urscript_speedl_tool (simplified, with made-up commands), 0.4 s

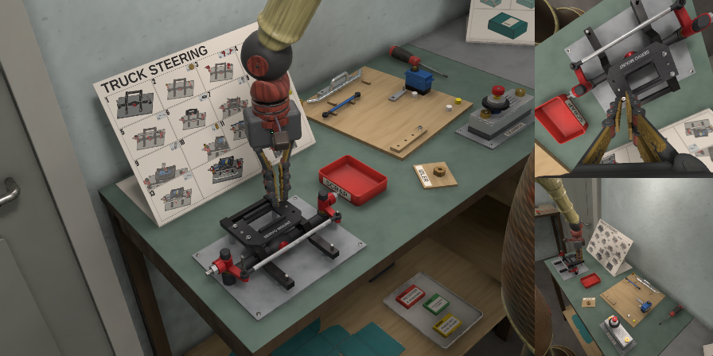R -27 664 820, 1 100 -1, -97 0 -22, 8. Base. Camera 1621, -4 61 79, 100 7 0

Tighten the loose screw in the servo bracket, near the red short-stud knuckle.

speedl(in_tool([0.001, 0.008, 0.002, -0.01, -0.01, -1.42]), a=5)
rq_move(231)
set_base([0.000, 0.000, 0.000])
